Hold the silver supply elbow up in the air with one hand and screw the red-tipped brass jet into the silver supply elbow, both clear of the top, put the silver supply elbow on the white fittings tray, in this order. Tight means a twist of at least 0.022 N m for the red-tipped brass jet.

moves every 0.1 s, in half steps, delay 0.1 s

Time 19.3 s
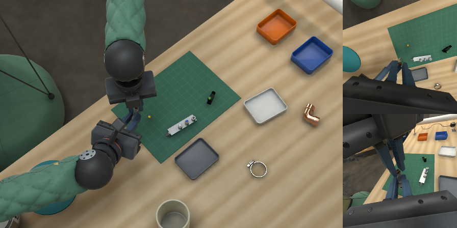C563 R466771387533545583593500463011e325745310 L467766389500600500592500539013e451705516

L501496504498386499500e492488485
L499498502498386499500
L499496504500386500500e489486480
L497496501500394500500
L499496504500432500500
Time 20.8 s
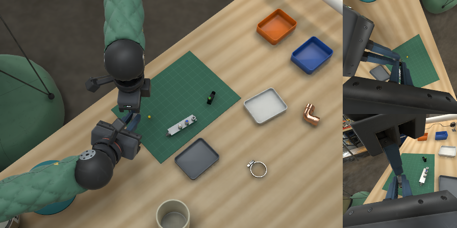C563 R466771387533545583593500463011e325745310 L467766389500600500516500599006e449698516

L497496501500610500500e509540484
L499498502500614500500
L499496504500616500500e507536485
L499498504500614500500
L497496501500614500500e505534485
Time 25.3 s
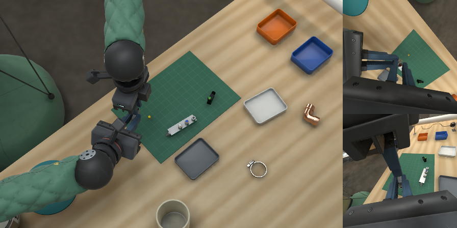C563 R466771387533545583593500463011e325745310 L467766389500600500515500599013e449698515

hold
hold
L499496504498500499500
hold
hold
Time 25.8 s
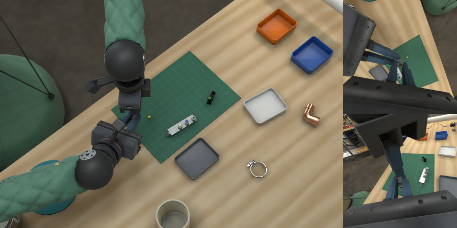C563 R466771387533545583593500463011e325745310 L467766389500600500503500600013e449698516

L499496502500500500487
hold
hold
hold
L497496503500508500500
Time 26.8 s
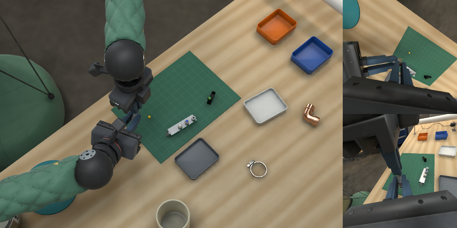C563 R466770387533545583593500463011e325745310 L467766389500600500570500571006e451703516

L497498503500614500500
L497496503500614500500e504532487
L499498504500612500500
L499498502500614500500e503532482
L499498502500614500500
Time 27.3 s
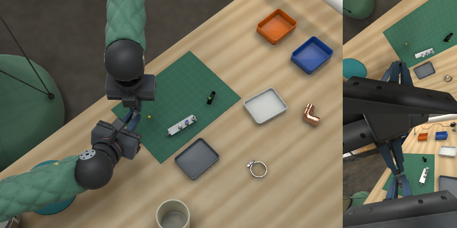C563 R466771387534545583593500463011e325745310 L467766389500600500597500474006e453709516

L499496502500614500500e502528486
L497498503500614500500
L497498503500616500500e502528488
L499498502500616500500
L499496502500614500500e500526485
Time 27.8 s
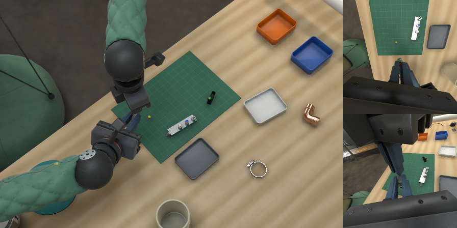C563 R466771387534545583593500463011e325745310 L467766389500600501526501403006e454714516

L499496502498612499500
L499498504498612499500e502524488
L499498504500616500500
L499496502500614500500e499520483
L497498501500608500510
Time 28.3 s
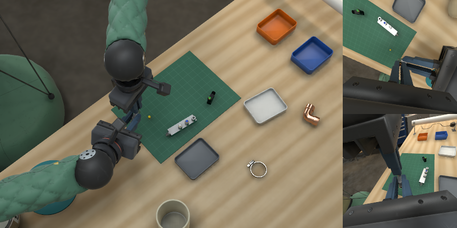C563 R466771387534545583593500463011e325745310 L467766389500600500430500429006e454718516

L497496501500568500507
hold
hold
L499498504498492499500
L499498504498454499500e498502487
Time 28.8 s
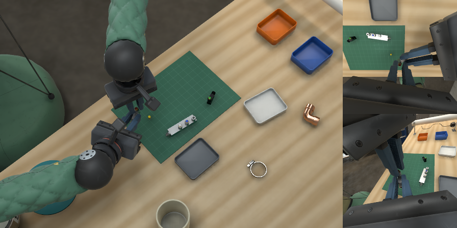C563 R466771387533545583593500463011e325745310 L467766389500600500413500451013e455719516

L499498504500412500500
L497496501500392500500e495496484
L497498501500384500500
L499494502500384500500e495494484
L499494504500384500500
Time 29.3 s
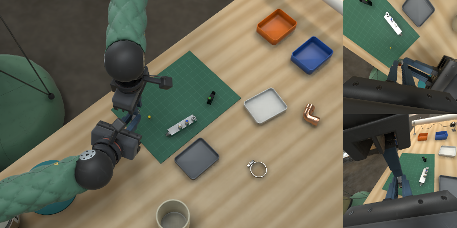C563 R466771387533545583593500463011e325745310 L467766389500600500487500401013e454716516

L499496504498386499500e496492486
L499500504498384499500
L499496502500386500500e494494486
L497496501500386500500
L497494501500384500500e493490483
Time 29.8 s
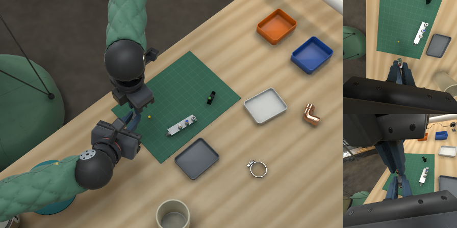C563 R466771387533545583593500463011e325745310 L467766389500600500580500440013e453711516

L499496504500386500500
L499496504500388500500e494494486
L499496504500388500500e493490483
L499496502500386500500
L499498502500384500500e493492483
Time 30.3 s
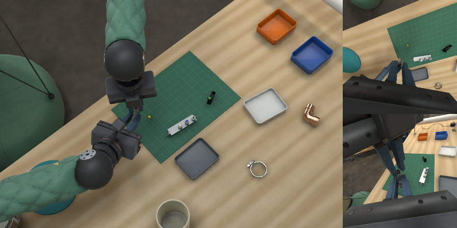C563 R466771387533545583593500463011e325745310 L467766389500600500593500538013e452706516

L499496504498384499500
L499496504498386499500e492486485
L499498504500386500500
L499496502500396500500e491490481
L497496501500430500500
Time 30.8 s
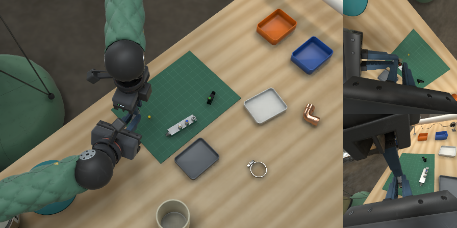C563 R466771387533545583593500463011e325745310 L467766389500600500515500599013e450699515

hold
hold
L499496504
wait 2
L499496502498500499487
hold
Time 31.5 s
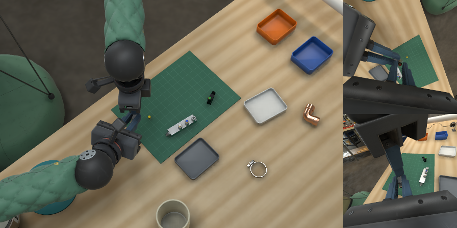C563 R466771387533545583593500463011e325745310 L467766389500600500504500600013e449698515

L499498504
hold
L499498504500524500500
L499496504500568500500e505530483
L499498504500602500500
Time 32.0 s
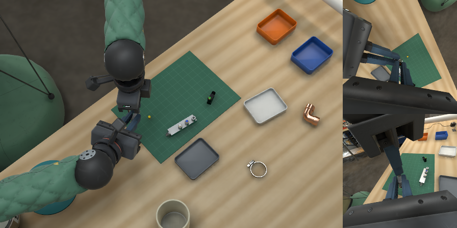C563 R466771387533545583593500463011e325745310 L467766389500600500525500597006e450700516

L499498504500614500500e507538483
L499498502500616500500
L497496501500614500500e505534483
L497498503500614500500
L499496504501614498500e505532485
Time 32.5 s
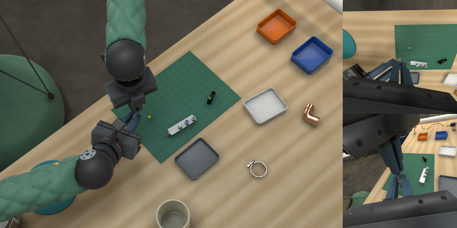C563 R466770387533545583593500463011e325745310 L467766389500600500597500526006e452707516

L499498504500614500500
L499498502500614500500e503530484
L499498502500612500500
L499496504500614500500e501526482
L497498503500616500500
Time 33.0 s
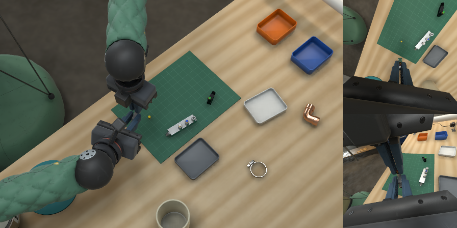C563 R466771387534545583593500463011e325745310 L467766389499600500571501429006e453712516

L499496504499614497500e502526486
L499498504498614499500
L499496502500614500500e500526485
L499498502500616500500
L499498502500616500500e499520483
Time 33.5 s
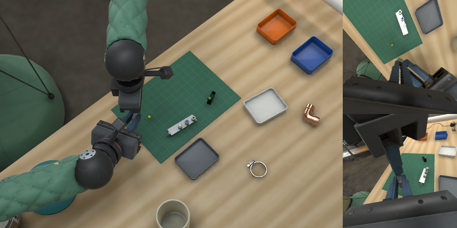C563 R466771387534545583593500462011e325745310 L467766389500600500475500403006e454717516

L499498504500616500500
L499496504498614499500e500520485
L497498501498590499510
L499498502500546500507
L499498502500512500500
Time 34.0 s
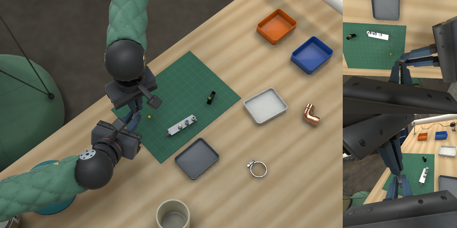C563 R466771387534545583593500462011e325745310 L467766389500600500412500453006e455719516

hold
L497496503
hold
L497496503500474500500
L499496502500430500500e496502486
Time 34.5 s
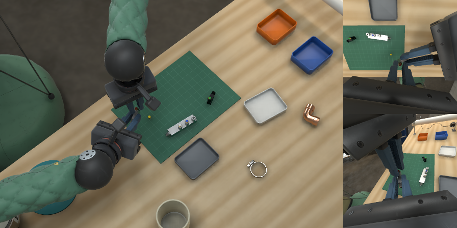C563 R466771387533545583593500463011e325745310 L467766390500600500415500448013e455719516

L499496502500398500500
L499496502500386500500e495496488
L497498503500384500500
L499496504501386498500e494492486
L499496504501388498500
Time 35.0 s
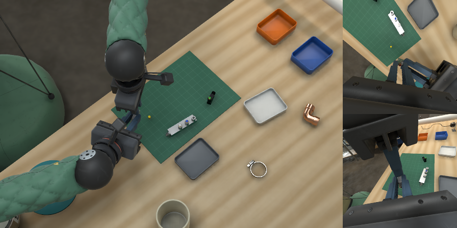C563 R466771387534545583593500463011e325745310 L467766390500600500498500400013e454715516

L499496502498386499500e496496486
L497498501498384499500
L499496504500386500500e495492484
L497496503500386500500
L499494502500386500500e493490483
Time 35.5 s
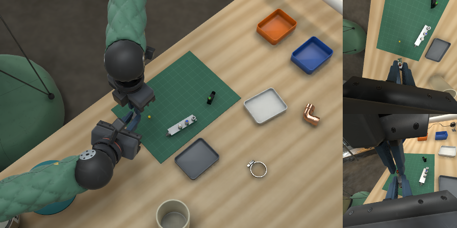C563 R466771387533545583593500463011e325745310 L467766390500600500585500447013e453711516

L499498502500384500500
L499496504500384500500e493492481
L499496504498384499500
L499496504498386499500e493486483
L499498504500384500500
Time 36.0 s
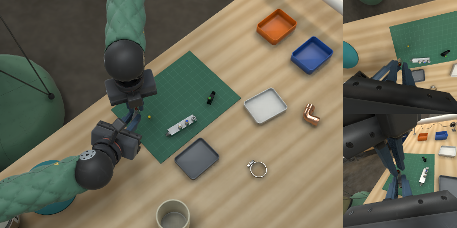C563 R466771387533545583593500463011e325745310 L467767390500600500588500547013e452706516

L497494501500384500500e491488481
L497496501498386499500
L499496502498384499500e491488482
L499498504500412500500
L499496504500456500500
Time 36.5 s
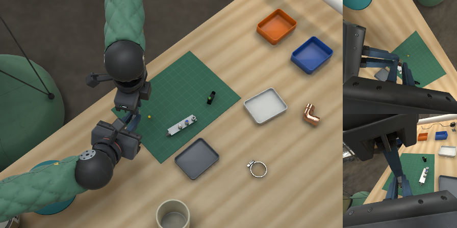C563 R466771387533545583593500463011e325745310 L467766389500600500508500600013e449699515

hold
hold
hold
L499496502500500500487
hold
hold
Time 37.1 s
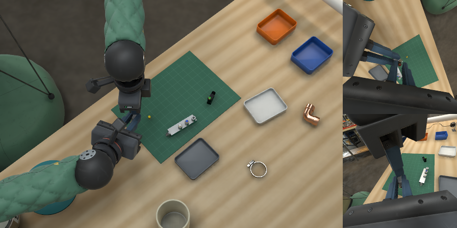C563 R466771387533545583593500463011e325745310 L467766389500600501504499600007e449699515

hold
L497496503498524499500
L497496503498570499500e506526487
L499496504500604500500
L499498502502612501500e507538483
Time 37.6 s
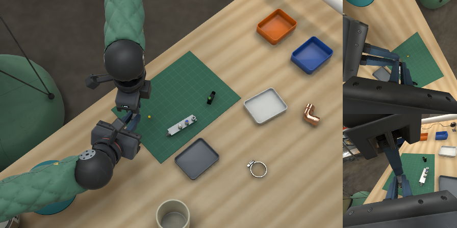C563 R466770387533545583593500463011e325745310 L467766389501600500536500593006e451702516

L499498502499612502500
L497496503500616500500e506536487
L499498504500616500500
L499496504500614500500e503530482
L499496504500614500500
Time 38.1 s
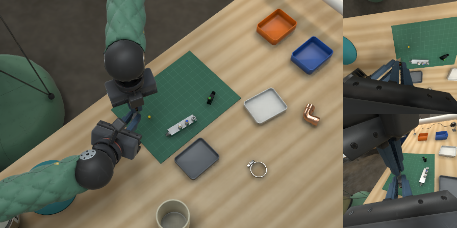C563 R466771387533545583593500463011e325745310 L467766389500600500599500516006e452708516

L499496504500614500500e503528484
L499498502500612500500
L499496502500614500500e501528482
L499498504500614500500
L499496504499616497500e502524486
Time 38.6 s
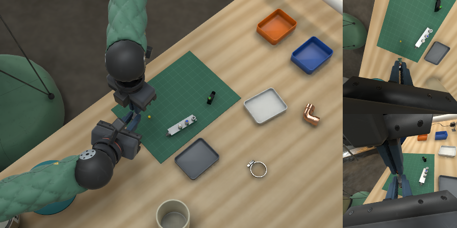C563 R466771387534545583593500462011e325745310 L467766389499600500563501423006e454714516

L499496504498614499500
L499496502500616500500e500524481
L499498502500614500500
L499496502498616499500e500522485
L499496502498616499500
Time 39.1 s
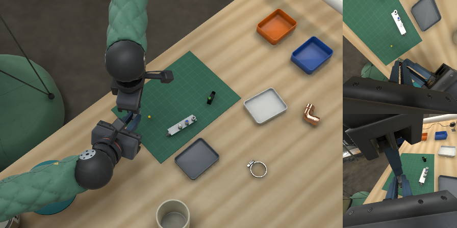C563 R466771387534545583593500462011e325745310 L467766389500600500465500406006e454717516

L499496504501616498500e498516485
L499498504500590500510
L499496502498544499507
L499498502498512499500
hold
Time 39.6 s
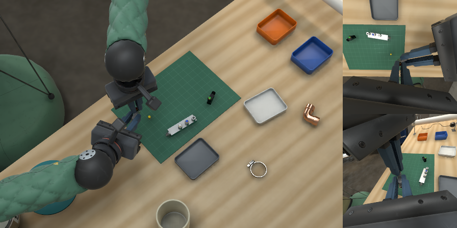C563 R466771387534545583593500463011e325745310 L467766390500600500412500453016e455719516

L497496501500474500500
L497496501500430500500e496502486
L497496501500396500500
L499496504500386500500e496498486
L499498504500386500500
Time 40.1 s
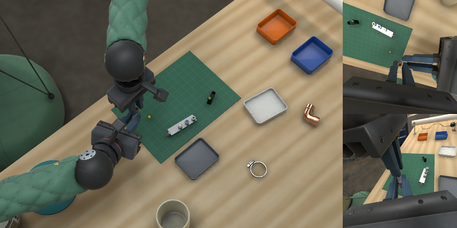C563 R466771387533545583593500463011e325745310 L467766389500600500448500415013e454717516

L499496504500384500500e495492484
L497496501500386500500
L497494501500386500500e494492486
L499498504500386500500
L499496504500386500500e495496488
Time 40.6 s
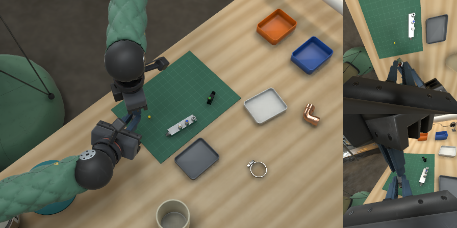C563 R466771387533545583593500463011e325745310 L467766389500600500548500413013e454713516

L499498504500388500500
L499496502501384498500e493490483
L497496501500386500500
L497494501500386500500e493490483
L499496504500386500500
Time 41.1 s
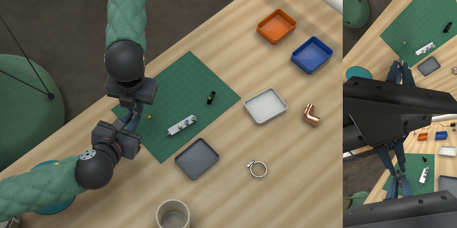C563 R466771387533545583593500463011e325745310 L467766389500600500600500497013e452709516

L499496504498384499500e493488487
L499500504498388499500
L499496504500384500500e491486482
L499496502500386500500
L499494502500384500500e491488481
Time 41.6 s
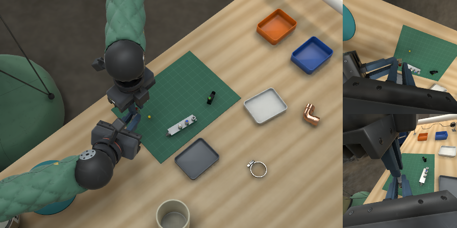C563 R466771387533545583593500463011e325745310 L467766389500600500552500585013e451702516

L499496504500410500500
L499496504498454499500
hold
hold
hold
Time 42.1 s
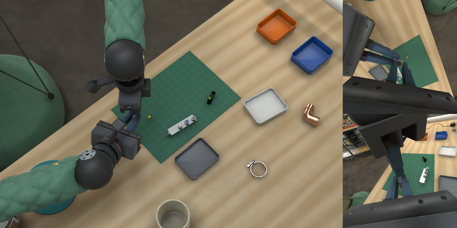C563 R466771387533545583593500463011e325745310 L467766390500600500503500600013e450700516

L497496501500500500487
hold
hold
hold
hold
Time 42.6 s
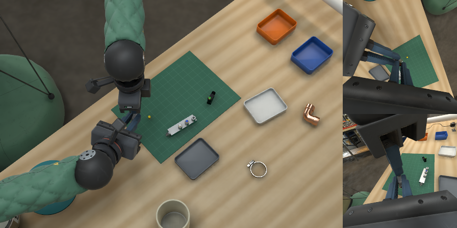C563 R466771387534545583593500463011e325745310 L467766389500600500503500600006e450700516

hold
L499496504500526500500
L499496502500570500500e503526482
L499498502500602500500
L499498502500614500500e507538485
L499498504500614500500
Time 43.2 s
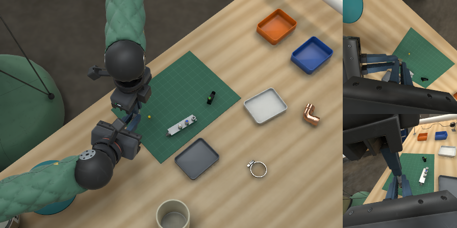C563 R466771387534545583593500463011e325745310 L467766389500600500562500578006e451704516

L499496504500614500500e505534485
L499496502500616500500
L499496502500616500500e504534487
L497498501498614499500e504530487
L499498502498616499500
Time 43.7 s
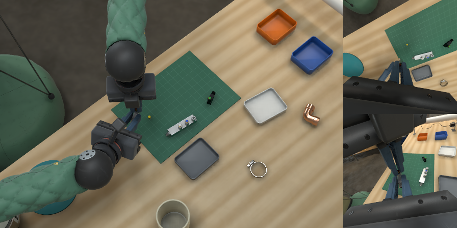C563 R466771387534545583593500463011e325745310 L467766389500600500599500485006e453710516

L499496502500616500500e502532486
L499496502500616500500
L497498501498612499500e501522484
L497498503498616499500
L497496503501616498500
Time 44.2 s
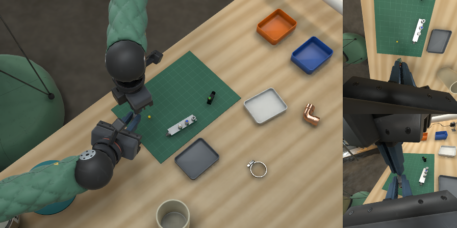C563 R466771387534545583593500463011e325745310 L467766389500600500537500407006e454714516

L499496502500616500500e500528485
L499498502500612500500
L499498502498612499500e500520485
L497496503498616499500
L497496503500616500500e500522487
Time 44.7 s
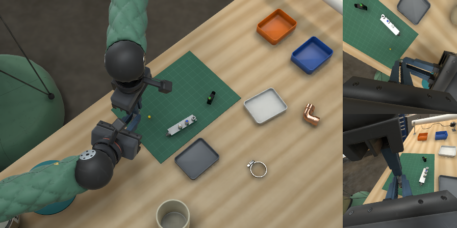C563 R466770387534545583593500463011e325745310 L467766389500600500437500422006e454718516

L499498504500588500510
L499498502500546500507
hold
hold
L497496503500474500500
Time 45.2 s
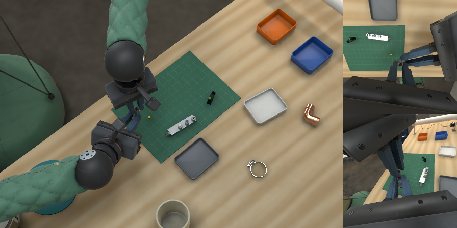C563 R466771387533545583593500463011e325745310 L467767389500600500412500453013e455720516

L497496503500430500500e496500486
L499496502500398500500
L499494502498388499500e496496486
L499498502498386499500
L499496504500384500500e495496488
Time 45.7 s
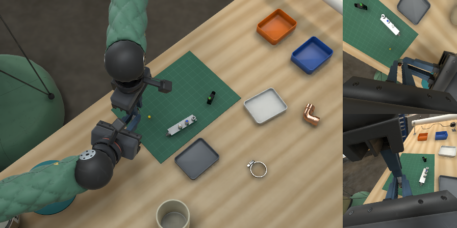C563 R466771387533545583593500463011e325745310 L467767389500600500477500403013e454717516

L499496504500386500500
L497494501500386500500e494494486
L497498501500384500500e493492481
L499498502500384500500
L499496504500386500500e495494484
